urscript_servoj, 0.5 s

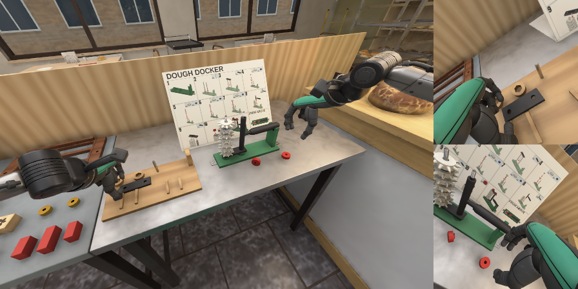R joints 105 47 -81 89 83 -62 13, 649 -150 128, -2 2 -100, 86 50 -1, 42, tips 15 18 124, 23 75 126, 6 76 126, -10 40 66, -22 39 59. L joints 109 101 -104 140 46 -70 81, 437 356 39, 6 -8 -100, -85 -52 -1, 24, tips 16 -20 106, 16 -75 108, 7 -43 74, -10 -40 66, -22 -39 60. Torso joints 134. Base. Head 10 24. Camera 213 16 417, 75 16 -64, 17 -98 -5
servoj([1.8308, 0.8176, -1.4139, 1.5506, 1.4471, -1.0862, 0.2322]) # right
rq_move(142) # right
set_thumb([0.015, 0.018, 0.124]) # right
set_index([0.023, 0.075, 0.126]) # right
set_middle([0.006, 0.076, 0.126]) # right
set_ring([-0.010, 0.040, 0.066]) # right
set_little([-0.022, 0.039, 0.059]) # right
servoj([1.9104, 1.7705, -1.8067, 2.4503, 0.7986, -1.2134, 1.4185]) # left
rq_move(190) # left
set_thumb([0.016, -0.020, 0.106]) # left
set_index([0.016, -0.075, 0.108]) # left
set_middle([0.007, -0.043, 0.074]) # left
set_ring([-0.010, -0.040, 0.066]) # left
set_little([-0.022, -0.039, 0.060]) # left
set_torso([0.134])
set_base([0.000, 0.000, 0.0000])
set_head([0.1741, 0.4185])

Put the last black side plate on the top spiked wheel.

set_index([0.023, 0.075, 0.125]) # right
servoj([1.8563, 1.6998, -1.8508, 2.3866, 0.7260, -1.1665, 1.4879]) # left
set_index([0.016, -0.074, 0.107]) # left
set_ring([-0.011, -0.040, 0.066]) # left
set_base([0.000, 0.000, -0.0004])
set_head([0.1718, 0.4186])
